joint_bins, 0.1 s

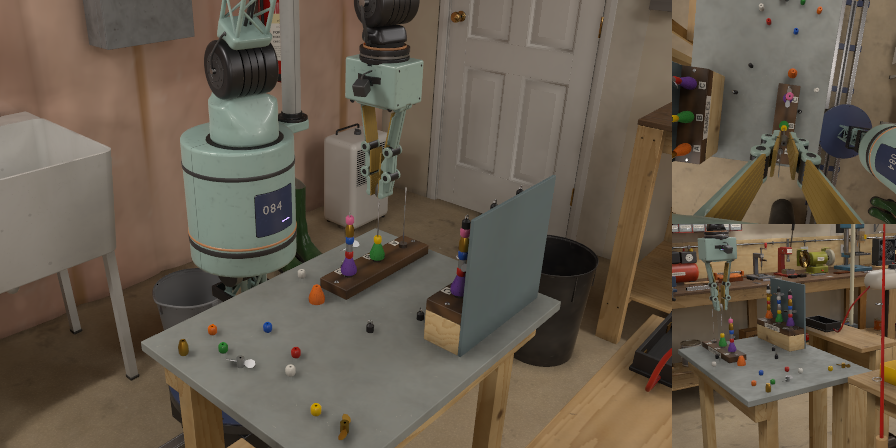R joints 11 20 130 0 31 79, 560 -101 189, 0 0 -100, -100 0 0, 15. Torso joints 147. Camera 1332 -1043 682, -62 66 -43, 73 69 1

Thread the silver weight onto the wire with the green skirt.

128 129 128 128 127 128 17 128
